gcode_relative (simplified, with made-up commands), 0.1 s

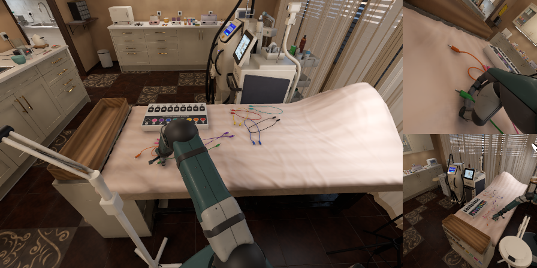R 719 -29 -2, 0 0 -100, 100 -7 0, 6, tips 18 30 107, 18 57 108, 7 45 63. Base. Head -31 41. Camera 12 129 809, 65 -39 -65, -52 -85 0

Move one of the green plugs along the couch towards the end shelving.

G91 G1 X0.0 Y0.0 Z0.0 A0.0 B0.0 C0.0 S28.9
M100 (thumb) -1.6 -8.6 3.4
M100 (index) -1.5 11.5 1.8
M100 (middle) 0.0 -1.0 3.5
